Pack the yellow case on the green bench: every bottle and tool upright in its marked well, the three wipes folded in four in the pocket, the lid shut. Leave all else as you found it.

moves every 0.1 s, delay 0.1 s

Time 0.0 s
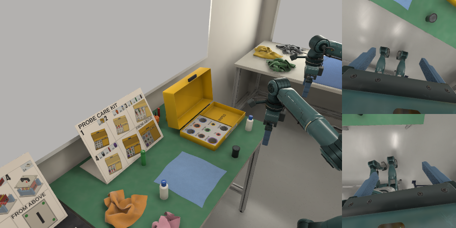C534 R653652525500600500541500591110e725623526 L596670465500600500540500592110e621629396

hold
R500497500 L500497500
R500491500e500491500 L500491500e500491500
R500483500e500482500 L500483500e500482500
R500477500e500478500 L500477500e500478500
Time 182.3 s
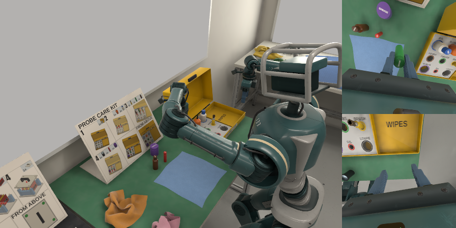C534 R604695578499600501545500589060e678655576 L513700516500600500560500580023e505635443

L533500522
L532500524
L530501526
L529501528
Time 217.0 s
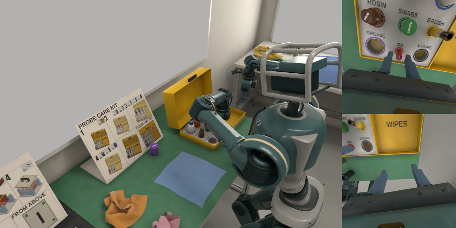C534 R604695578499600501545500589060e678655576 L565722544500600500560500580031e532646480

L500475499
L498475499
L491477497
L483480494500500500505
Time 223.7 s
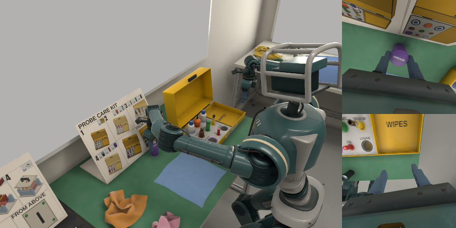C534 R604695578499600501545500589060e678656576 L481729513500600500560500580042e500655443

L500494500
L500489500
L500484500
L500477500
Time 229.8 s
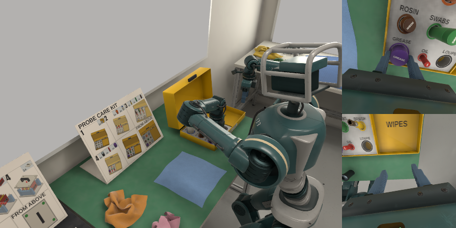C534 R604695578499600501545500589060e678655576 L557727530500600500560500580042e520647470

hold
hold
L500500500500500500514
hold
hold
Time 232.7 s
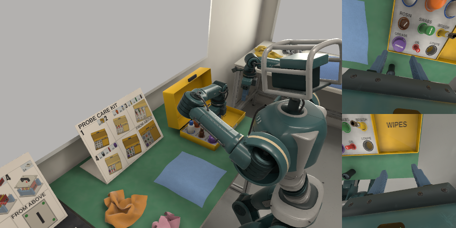C534 R604689578499600501545500589060e678650576 L556704530500600500560500580056e520632467

R500476500e499479501 L500475500e500478499
R500478500e499479500 L500478500e500479500
R500485500e500481500 L500485500e500482501
Re501489500 Le500490501
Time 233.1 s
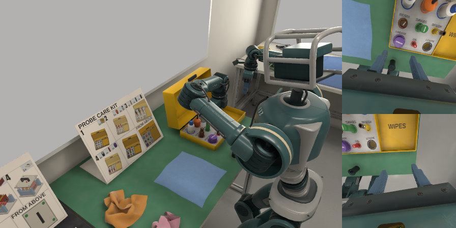C534 R604680578499600501545500589060e677641576 L556695530500600500560500580056e520623467

hold
hold
hold
hold
hold
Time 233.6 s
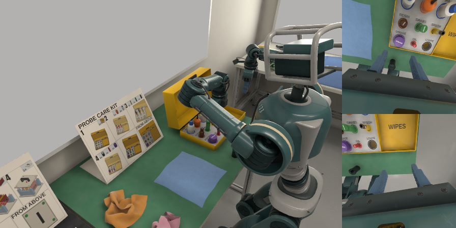C534 R604680578499600501545500589060e678640576 L556695530500600500560500580056e520622467

B497504500
B491510500
B485518500
B481524500
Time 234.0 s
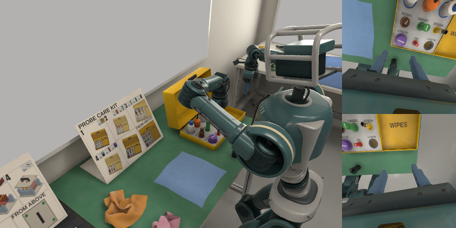C534 R604680573499600500545500589060e678640570 L557695525500600500560500580056e520622462

R500499498 B478528500
B475531500
B474533500
B474532500
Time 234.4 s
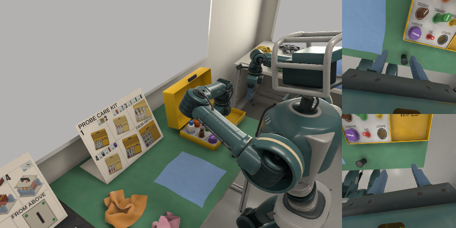C534 R605680555499600501545500589060e678640553 L557695507500600500560500580056e521622445

B476530501
B479526501
B484521500
B489514500
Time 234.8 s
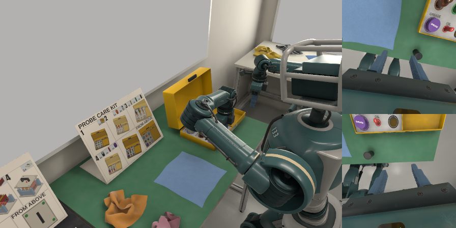C534 R605680540499600501545499589060e679640538 L558695492500600500559500580056e521622430

B494507500
hold
hold
R500500501
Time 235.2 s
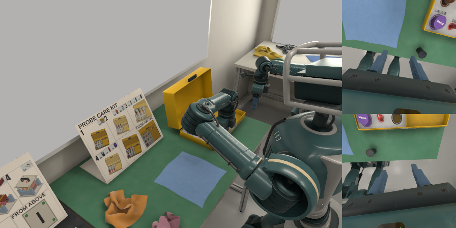C534 R605680538499600501545500589060e679640536 L558695490500600500559500580056e521622427

hold
hold
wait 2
L501500500500500499500
L505501502501499497500
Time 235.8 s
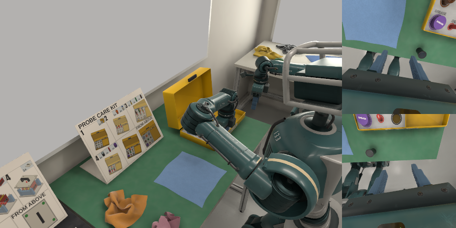C534 R605680538499600501545500589060e679640536 L558695490500600500559500580056e521623427

L509501504502498495500
L513501505503498492500e499502500
L518500506503497489500e498501498
L522499508504496486500e497504499
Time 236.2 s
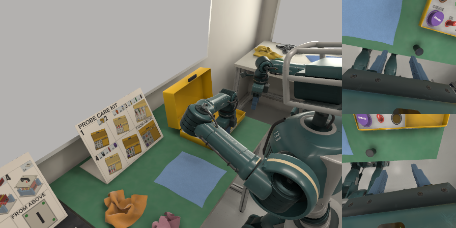C534 R605680538499600501545500589060e679640536 L563695492510599503557492582056e521624427

L526497511505495484500e496507499
L528495513506493481500e496508499
L530491516506491479500e495510498
L530487518507489477500e494510497
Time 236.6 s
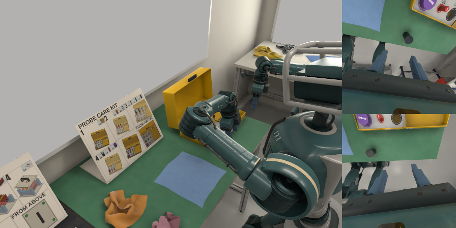C534 R605680538499600501545500589060e679640536 L574694497534593513544472585056e519627427

L529482521507487475500e494510497
L527477525507486473500e494512497
L522473528507483472500e494514497
L515469531507480471500e493513495
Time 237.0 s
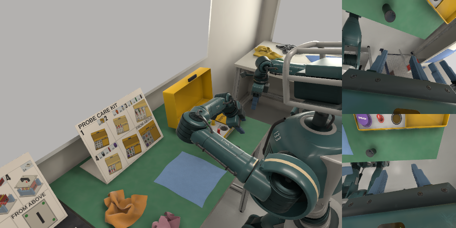C534 R605680538499600501545500589060e679640536 L587685507562572531511453587056e517632426

L506465533506478470500e493514495
L495464535506476470500e493516495
L484466536504473469500e493519495
L472469537503470469500e494518495
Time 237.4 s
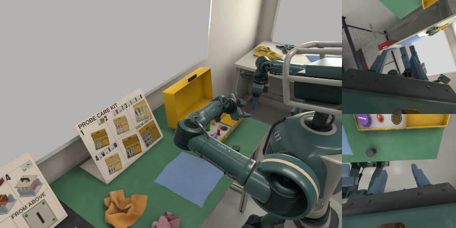C534 R605680538499600501545500589060e679640536 L588670522570537561459452578056e514639424

L459475535501468469500e494519495
L448484531499467470500e494518494
L439494526497465471500e495517494
L432508518494464472500e495518493
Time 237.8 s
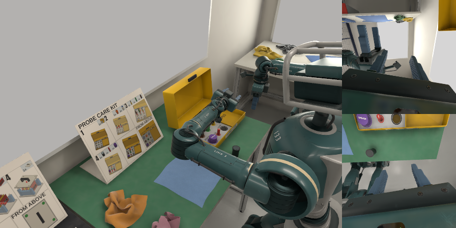C534 R605680538499600501545500589060e679640536 L568661537543511590412484544056e511646421

L427519510492463473500e496521493
L426530500490463475500e496518492
L424543488486462474500e496517491
L422550477483462472500e494509489
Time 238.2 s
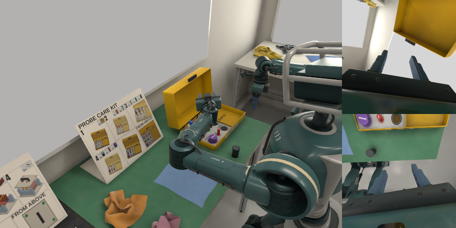C534 R605680538499600501545500589060e679640536 L536672539493517598404525489056e509654417

L426545469483465472500e492497487
L432537463485467472500e491490486
L442531460487469473500e492486488
L450528456488469474500e492483486
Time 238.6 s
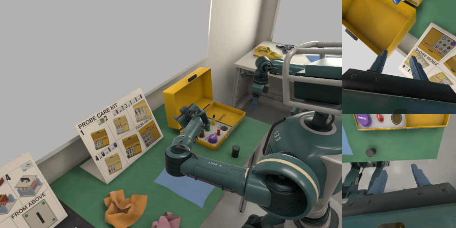C534 R605680538499600501545500589060e679640536 L505690525460550577442550436056e506651411

L458525453489470475500e493487488
L466522453490471476500e493487488
L474518453490472477500e494488488
Re500498499 L482513455491474479500e495489488
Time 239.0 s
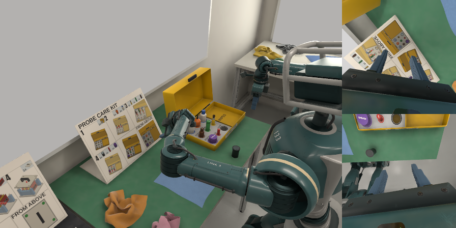C534 R605680538499600501545500589060e679640536 L488701504455577546497550413056e503646405

L487511456492475480500e496488489
L493508460492476481500e497489490
L497504464493478482500e497490490
L500501468494481484500e497492490
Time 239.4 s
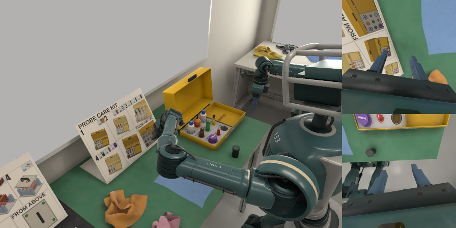C534 R605680538499600501545500589060e679639536 L483705486468593520543533416056e501641400

L502501471494483485500e498494491
L504498476495484486500e498495492
Re500501500 L505497479495486488500e498495493
L505496482496489490500e499494494
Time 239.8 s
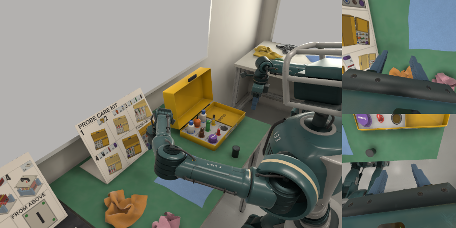C534 R605680538499600501545500589060e679639536 L484704473486599507569515429056e500638396

L505497486497491491500e499497495
L504496489497493493500e499498497
L503497492498494495500e500497496
L502499495499496496500
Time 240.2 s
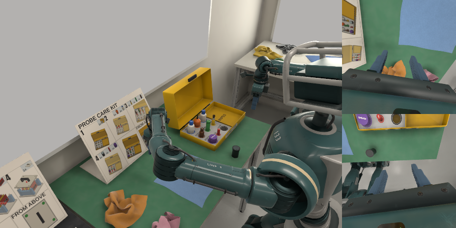C534 R605680538499600501545500589060e679640536 L486703467497600501579502438056e499637394

L501499498
hold
hold
L500500500
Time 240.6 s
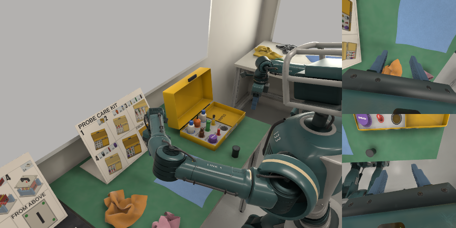C534 R605680538499600501545500589060e679640536 L486702466500600500580500440056e499637393

hold
R499501499
R498502497
R495505493500501500500
R491509488500502500500
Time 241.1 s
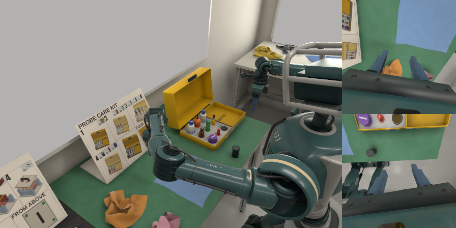C534 R604681537499600501545500589060e678640536 L486702466500600500580500440056e499637393

R488513484500503500500
R484516479500504500500
R481519475499505500500
R479520473499505500500
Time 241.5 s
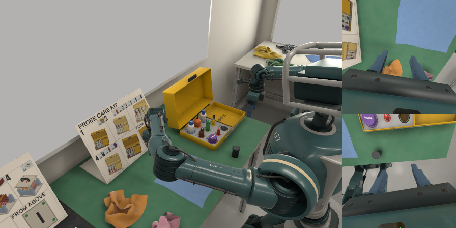C534 R597688528500600500551500586060e671637539 L486702466500600500580500440056e499637393

R479521473500505500500e472488509
R479521473500505500500e468488508
R480521474499505501500e467492506
R483524478499504501500e471498505
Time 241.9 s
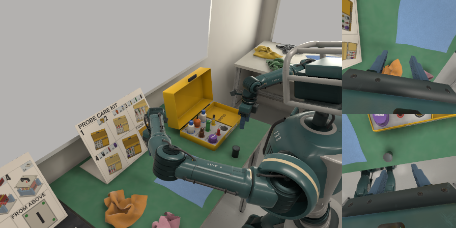C534 R588698516500600500557500582060e657632543 L486703466500600500580500440056e499637393

R486525483500503500500e474501505
R491525489500502500500e480504503
R495523494e488506502
R499522498e494507502
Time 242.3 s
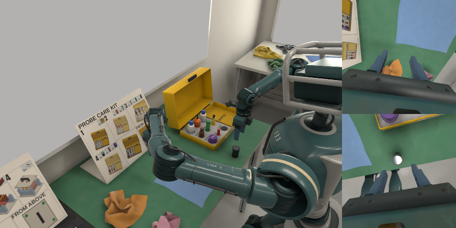C534 R583709510501600500560499580060e647634544 L486703466500600500580500440056e499637393

R500521500
R500519500
R500514500
R499508500
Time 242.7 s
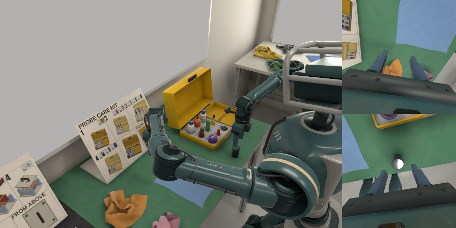C534 R583717510500600500560500580060e645637545 L486703466500600500580500440056e499637393

R500505500
hold
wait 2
R500501500
R500502500
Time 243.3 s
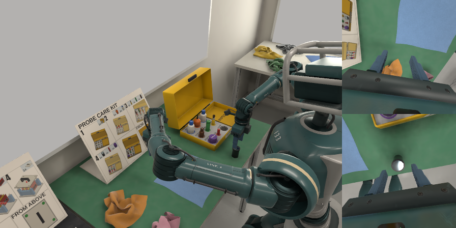C534 R583718510500600500560500580060e645638545 L486702466500600500580500440056e499637393

R500504499
R500507499499500501500
R499510499
R500512499500500500497
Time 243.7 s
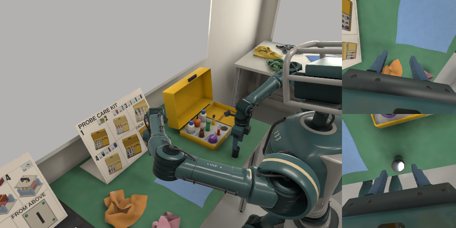C534 R583721510499600500560501580060e644639545 L486702466500600500580500440056e499637393

R500512499
R500511500500500500497
R500510500500500500497
R500508500
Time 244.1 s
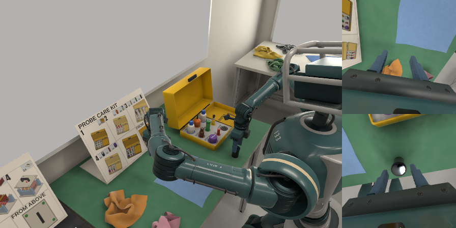C534 R583726510500600500560500580054e642641545 L486702466500600500580500440056e499637393

R499505500
R499503500
hold
hold
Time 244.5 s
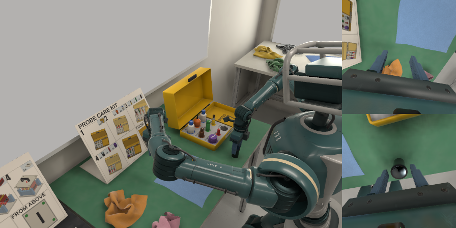C534 R583728510500600500560500580054e642642545 L486702466500600500580500440056e499637393

hold
R500500500500500500497
hold
R500500500500500500497
hold
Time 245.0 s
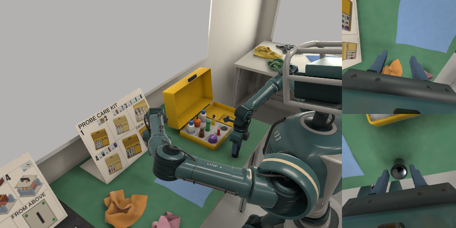C534 R583728510500600500560500580048e642642545 L486702466500600500580500440056e499637393

R500500500500500500497
hold
R500500500500500500497
hold
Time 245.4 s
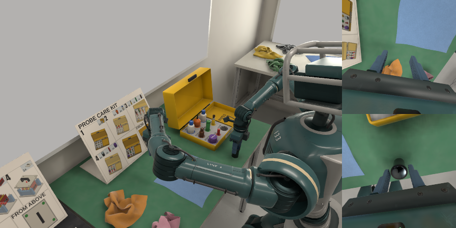C534 R583728510500600500560500580042e642642545 L486702466500600500580500440056e499637393

R500500500500500500497
hold
R500500500500500500497
hold
R500500500500500500497
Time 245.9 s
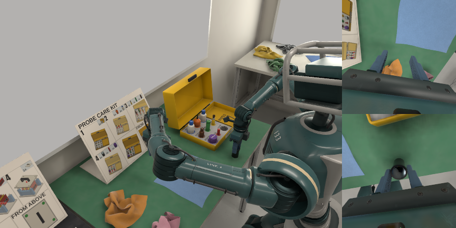C534 R583728510500600500560500580038e642642545 L486702466500600500580500440056e499637393

hold
R500500500500500500497
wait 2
R500497500
R500494500
R500488500
R501483500e504489499
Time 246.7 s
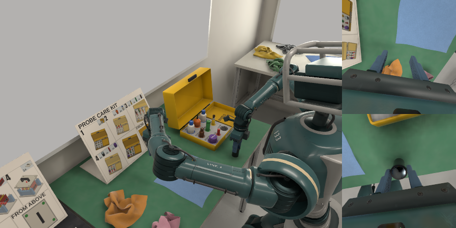C534 R583725510500600500560500580038e643641545 L486702466500600500580500440056e499637393

R501477500e507488499
R501472501e511489499
R502471507e513490498
R503474514
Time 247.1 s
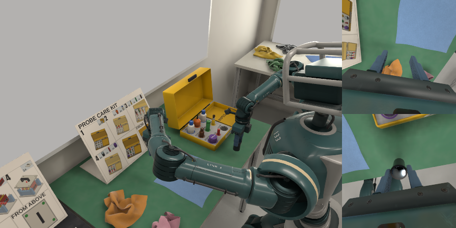C534 R584714511500600500560500580038e647636544 L486702466500600500580500440056e499637393

R505483525
R507492534
R508497538
R507499539
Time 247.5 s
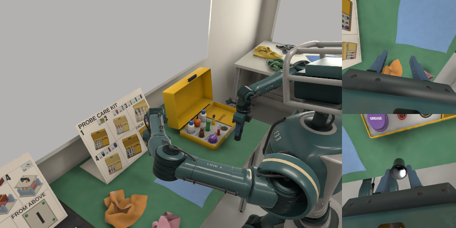C534 R587709525500600499560501580038e658637543 L486702466500600500580500440056e499637393

R503500540
R499501540
R492501538
R485501537e484496503
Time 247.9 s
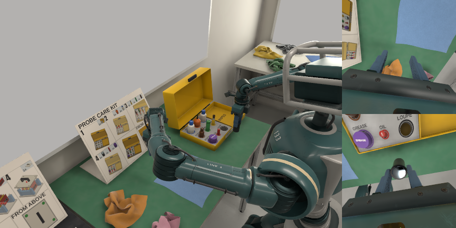C534 R587709542500600499560501580038e660638543 L486702466500600500580500440056e499637393

R480501535e479493503
R479502532
R483507524
R489512515
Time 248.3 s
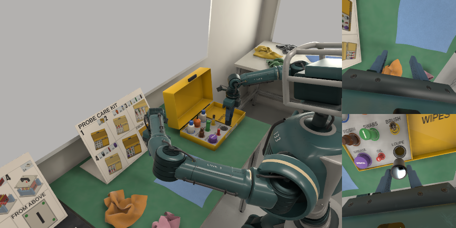C534 R578711556500600499560501580038e650636544 L486702466500600500580500440056e499637393

R495514507
R498512502
R500509500
R500505500
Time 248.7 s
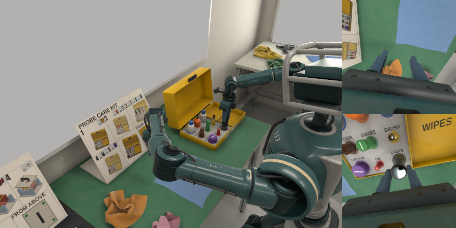C534 R577716558500600499560500580038e648638545 L486702466500600500580500440056e499637393

R500502500
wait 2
R500501500
R500502500
R500504500
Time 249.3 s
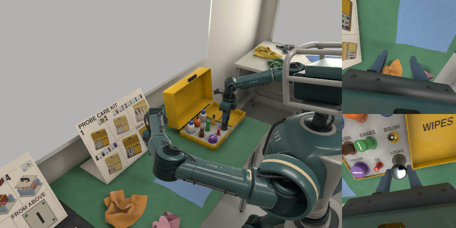C534 R577717558500600500560500580038e647639545 L486702466500600500580500440056e499637393

R499505501
R499506501
R499506500
R500504500
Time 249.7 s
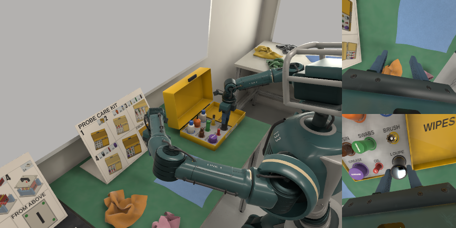C534 R577719558500600500560500580038e647639545 L486702466500600500580500440056e499637393

R500502500
hold
hold
hold
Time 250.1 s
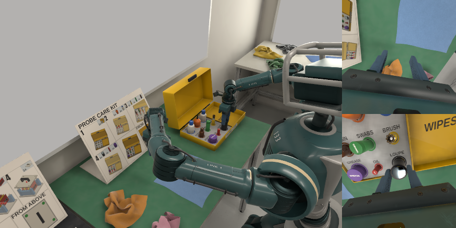C534 R577720558500600500560500580038e646640545 L486702466500600500580500440056e499637393

R500500500
R500501501
R500502501
R499502500
R499504500
R500505500
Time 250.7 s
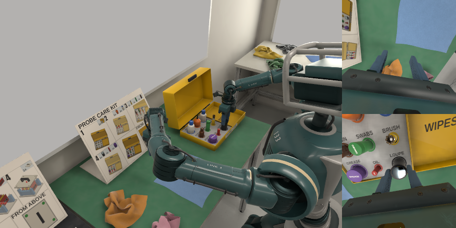C534 R577721558500600500560500580038e646640545 L486702466500600500580500440056e499637393

R501506500
R500506500
R500506500
R500506500
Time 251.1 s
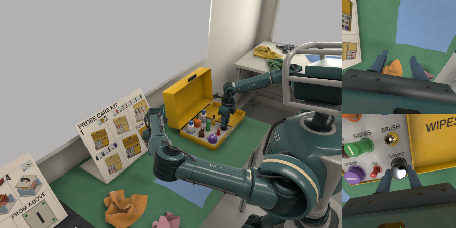C534 R577724558500600500560500580038e645641545 L486702466500600500580500440056e499637393

R500506500
R500506500
R500505500
R500504500
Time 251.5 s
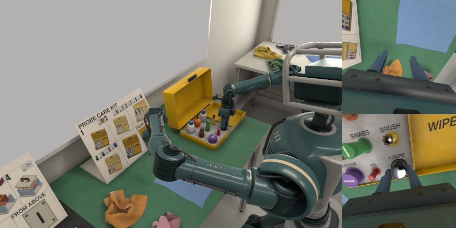C534 R577727558500600500560500580038e645642545 L486702466500600500580500440056e499637393

hold
R500501500
hold
hold
R500500500500500500513
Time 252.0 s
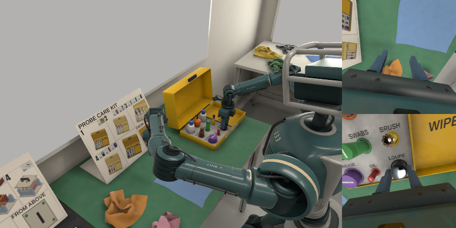C534 R577727558500600500560500580038e645642545 L486702466500600500580500440056e499637393

hold
hold
hold
hold
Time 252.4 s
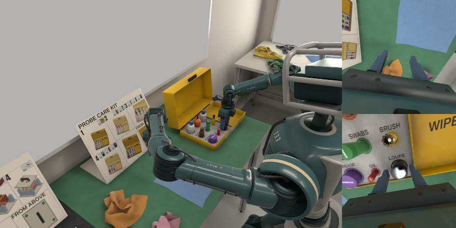C534 R577727558500600500560500580051e645642545 L486702466500600500580500440056e499637393

hold
R500498500
R500495500
R500491500
R500486500
R500481500e505490499
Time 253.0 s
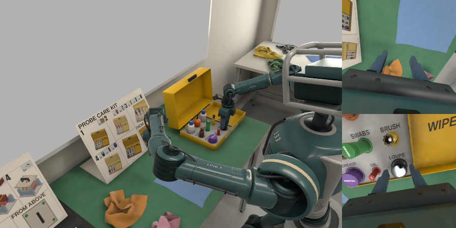C534 R577724558500600500560500580051e646641545 L486702466500600500580500440056e499637393

R500478500
R501476500
R501475499
R502473495
